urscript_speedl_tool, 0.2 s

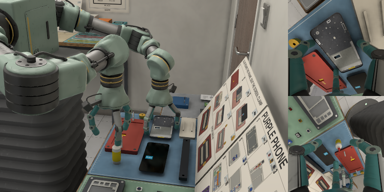R -81 461 800, 0 100 1, -34 0 94, 82, tips 0 -50 147, 42 24 147, -42 24 147. L 62 564 1040, 0 100 0, 99 0 -16, 118, tips 0 67 146, 58 -34 146, -58 -33 146. Base. Camera 583, 1 40 92, 100 -2 0

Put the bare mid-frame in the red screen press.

speedl(in_tool([0.000, 0.000, 0.000, 0.00, 0.00, 0.00]), a=5) # right
rq_move(107) # right
set_thumb([0.000, 0.000, 0.000]) # right
set_index([0.000, 0.000, 0.000]) # right
set_middle([0.000, 0.000, 0.000]) # right
speedl(in_tool([0.000, 0.000, 0.000, 0.00, 0.00, 0.00]), a=5) # left
rq_move(51) # left
set_thumb([0.000, -0.057, 0.006]) # left
set_index([0.000, 0.000, 0.000]) # left
set_middle([0.000, 0.000, 0.000]) # left
set_base([0.000, 0.000, 0.00])
